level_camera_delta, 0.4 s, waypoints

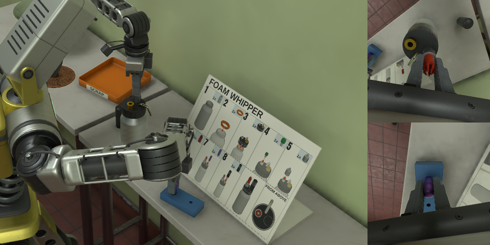R 33 1214 1246, 0 100 0, 37 0 93, 17. L -85 1032 1465, 1 100 0, 6 0 100, 19. Base. Camera 1262, 3 62 78, 100 -5 0

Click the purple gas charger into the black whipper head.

R501500500500501500493 L500506500500500501491 B500500500
